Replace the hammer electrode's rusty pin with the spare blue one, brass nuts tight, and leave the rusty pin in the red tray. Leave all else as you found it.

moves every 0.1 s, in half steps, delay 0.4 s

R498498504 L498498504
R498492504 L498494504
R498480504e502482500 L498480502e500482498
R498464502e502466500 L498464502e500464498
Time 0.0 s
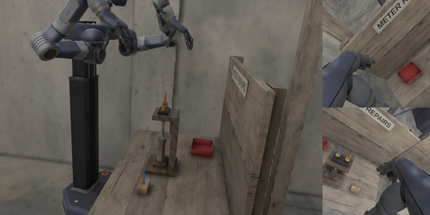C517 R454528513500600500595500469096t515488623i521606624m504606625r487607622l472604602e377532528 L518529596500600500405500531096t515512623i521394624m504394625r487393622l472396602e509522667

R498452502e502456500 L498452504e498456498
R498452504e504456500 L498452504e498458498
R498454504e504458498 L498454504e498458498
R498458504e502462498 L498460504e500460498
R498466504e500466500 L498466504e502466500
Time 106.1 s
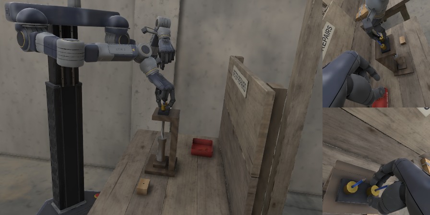C517 R503585520499600499589500454020t515529624i523563624m507565625r491540559l478540553e415532482 L499554585500600500478500598005t515468624i515439625m506456574r491460566l478461559e480561659

R498498498500422500500r499501504l500499502
R496498500500420500500t500499500i500502500l500499503e524522525
R496498500500422498500t500504501i500496501m500494500r500500504l500500504
R496498500500426498500i500496501
R496500500500454500500t500505500i500495500
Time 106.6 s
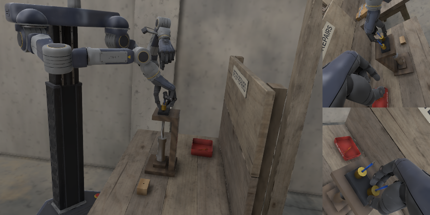C517 R503585520500600500592500540021t515529624i523564625m507565625r491540561l479540555e409537477 L499555585500600500478500598005t515468624i515439625m506456574r491460566l478461559e480561659

R496500500500512500500t500504499i500498499m500498499e494496492
R496500500500556500500t501510496i500496498m499496497r500501498l501500498
R496500498500574500500t502514495i499495498m499494497r500500497
R496498500500578498500t502512496l501500497e470474468
R498498502500578498500r500500497l501500497e483468479
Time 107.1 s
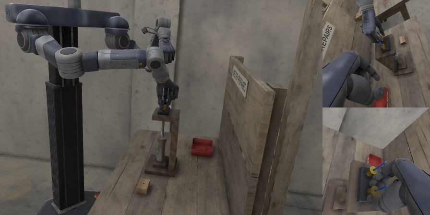C517 R503585521500600500550500587016t515530625i523561626m507562626r490540566l478539560e417541485 L499555585500600500478500598005t515468624i515439625m506456574r491460566l478461559e481561659

R498498504500578500500t502512496i499494498m500493497r500500497e496496496
R498498502500580500500t503515495i499492497m500492496r500500497l500500498
R498498502502584500500r500500497l500500498
R498498502502588500500m500492497l500500498
R500498502500596500500r499500497l500501498
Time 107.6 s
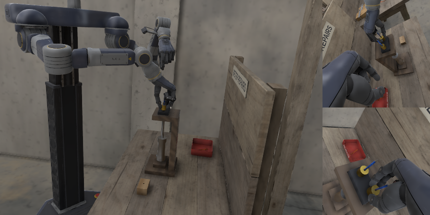C517 R503585520500600500592500540013t514533624i524560625m506561625r491540563l479539557e409536476 L499555585500600500478500598005t515468624i515439625m506456574r491460566l478461559e481561659

R500498502500604500500e564488566
R500498500500610500500
R500498500500612502500i498494498r500501499l500501498e568492596
R498498500500604502500t502509498i499497499m500496499l500500499
R498496500500588500500t500501500i501500500m500499500r500500501l500500501
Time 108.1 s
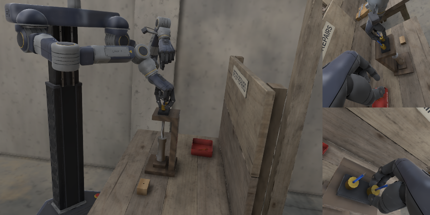C517 R503586521500600500592500461012t514533624i524559625m506561625r491540559l479540553e415534482 L499555585500600500478500598005t515468624i515439625m506456574r491460566l478461559e481561659

R496498500500562500500t500499500i501502500m500501500r500499501
R496498500500530502500t501498499i500503500m500503499
Ri500503500
Rt501499500
R494500500i500501500
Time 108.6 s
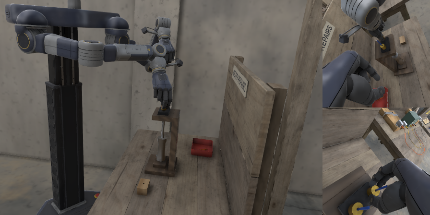C517 R504585520501600500521500402014t513531624i524559625m506561625r490540557l478541552e431533505 L499555585500600500478500598005t515468624i515439625m506456574r491460566l478461559e481561659

hold
Rt501500500i499502500m500501500r500500503l501499502
Ri499502501m500501501l501499504
R496498500500498500500t501499501i500502501m500501501l500500503
R496498500500474500500r500501504l500500503
R498498500500444500500i500501500e476498445
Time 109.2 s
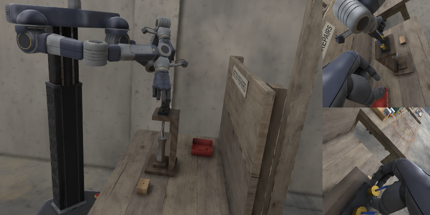C517 R503585520500600500508500400020t514529624i524563625m506564624r490540558l478541553e432534509 L499555585500600500478500598005t515468624i515439625m506456574r491460566l478461559e481561659

R496500498500418500500r500501503
R494500500500400500500r500500502l500500501e446494407
R494500500500392500500
R494496500502392500500r500500501
R496496502502398500500l500499501e440508436
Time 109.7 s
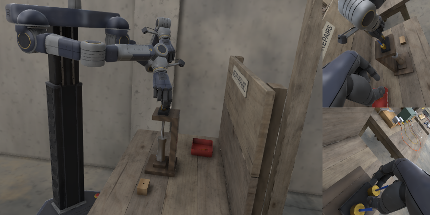C517 R504585521500600500529500404023t515528625i524565626m506565625r490540564l478540558e430534503 L499555585500600500478500598005t515468624i515439625m506456574r491460566l478461559e481561659

R496498500500404498500e449500451
R498498500502410498500l501499501
R498498498502418500500
R498498498502422500500e488526495
R498498498500420500500
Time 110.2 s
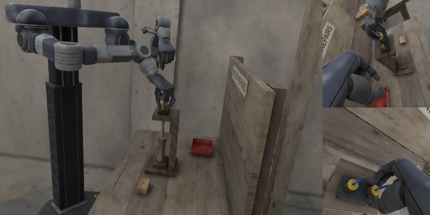C517 R503585521499600500595501470023t515528625i524566625m506565625r490540566l478540559e414534481 L499555585500600500478500598005t515468624i515439625m506456574r491460566l478461559e481561659

R498498498500420498500
R496498500500420498500t500506500i500496500m500496500
R494500500500422500500t500507500i500495500m500495500e543504541
R496500500500436500500i500495500m500495500
R498498500500488498500t500505498i500499499m500499499
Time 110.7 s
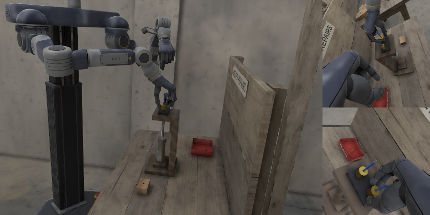C517 R503585520499600500588501547023t515528625i524566625m506565625r490540566l479539560e409539477 L499555585500600500478500598005t515468624i515439625m506456574r491460566l478461559e481561659

R496498502500542500500t501511497i499497499m500496498r500500498l500501498e472500472
R494498500500570500500t502517494i499495498m500495497r500500497l500500497
R496498500500578498500t502513496i499496499m500495498l501500497
R498498502500580498500t503513496i499495498r500500497l501500497
R498498504500580500500t503513496i499493498m500493497r500500497
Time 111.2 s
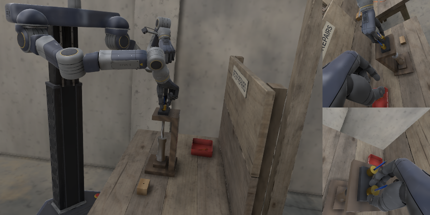C517 R503585520500600500553500585016t515531625i524561625m506561626r490540566l479539560e416541484 L499555585500600500478500598005t515468624i515439625m506456574r491460566l478461559e481561659

R500496504500580500500t503515495l500500498
R500498502502582500500t503516495i499493498m500492497r500500497l500500498
R498498502502586500500t503517494l500500498
R498498502500590500500i498493498r500501497l500501498e545480539
R500498502500598500500
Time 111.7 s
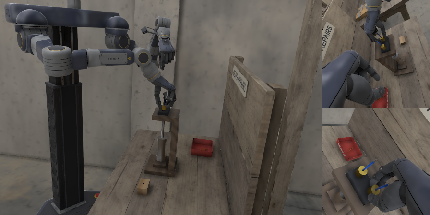C517 R503586520500600499595500530014t514533624i524562625m506562625r490540562l479539556e408537476 L499554585500600500478500598005t515468624i515439625m506456574r491460566l478461559e481561659

R500498500500606500500e567492576
R500498500500610500500r499501499l500501499
R500498498500610502500t502513496i499495498m500495498e564500600
R500496498500596502500t501505499i500499500m500498500r500500499
R498496498498570502500t501500500i500501500m500501500r501499501l500499501
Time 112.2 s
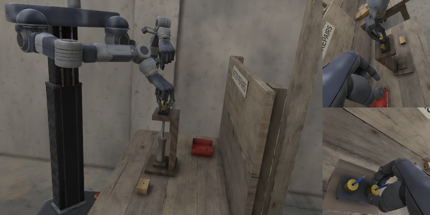C517 R503586521500600500587500450013t515533624i524561625m506561625r491541558l479540553e418532484 L499554585500600500478500598005t515468624i515439625m506456574r491460566l478461559e481561659

R496498498500514500500t501499500i500503500m500502500
R496500500500458500500t502498500i500504500m500503499e481496459
R494500498500420502500t501498499m500502499
R492500499500398502500i500501500e446496409
R492500501500392502500e438496410
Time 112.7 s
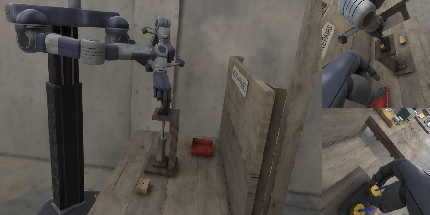C517 R504585521501600500516500401016t513531625i524561625m506562626r490541557l478541552e432532507 L499555585500600500478500598005t515468624i515439625m506456574r491460566l478461559e481561659

R494498502500392500500e437502422
R496498502502400500500
R496496502502408500500t500499500i500501500r499500503l500500502e455504457
R496498500502414500500r499500504
R496498498502418500500r500499504l501499505
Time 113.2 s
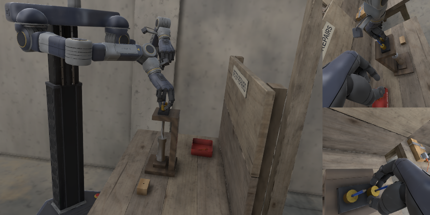C517 R503586520500600499578500437022t515528624i524565625m506565625r491540558l478540553e421531488 L499555585500600500478500598005t515468624i515439625m506456574r491460566l478461559e481561659

R496500498502420500500r500499503
R498498498500422498500r500500502l501499504e505530508
R498498498500422498500m500501501r500500502l500500502
R496498500500420500500t500502501i500498501m500498501r500501503
R496500500500424500500t500504500i500496500m500496500
